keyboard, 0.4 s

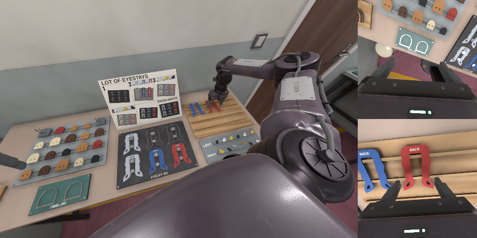R 244 589 566, 0 100 -1, 97 0 26, 84. L -512 358 70, 0 100 0, 85 0 52, 110. Base. Head -31 53. Camera 632, 0 80 60, 100 0 0

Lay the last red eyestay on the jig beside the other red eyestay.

R> d2 f5 w3
